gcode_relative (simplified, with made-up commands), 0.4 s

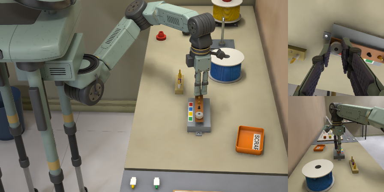R 644 -21 803, 0 0 -100, 25 -97 0, 22. Base. Camera 578 -1369 1719, -8 81 -58, 100 7 -4

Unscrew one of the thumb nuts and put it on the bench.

G91 G1 X0.9 Y0.6 Z0.2 A0.0 B0.0 C47.6 S12.6
